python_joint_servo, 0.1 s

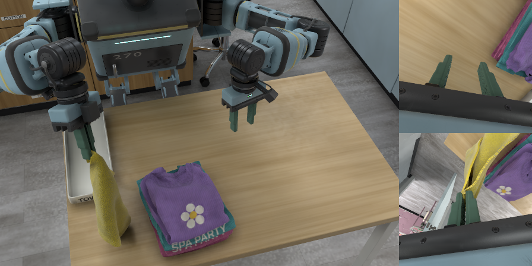R joints 138 30 -70 80 79 -99 -8, 643 -185 1099, 45 6 -89, -74 58 -34, 4. L joints 126 46 -74 110 -89 103 83, 511 217 954, 14 -1 -99, 33 -94 5, 46. Torso joints 314. Base. Camera 1270 -98 1828, -64 16 -75, 24 97 1
right.servo_j([2.401, 0.529, -1.223, 1.396, 1.382, -1.726, -0.132])
right.gripper.move(0.004)
left.servo_j([2.201, 0.803, -1.290, 1.913, -1.556, 1.790, 1.447])
left.gripper.move(0.046)
torso.move(0.314)
base.move(0.000, 0.000, 0.000)

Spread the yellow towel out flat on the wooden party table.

right.servo_j([2.447, 0.531, -1.189, 1.385, 1.384, -1.729, -0.254])
right.gripper.move(0.001)
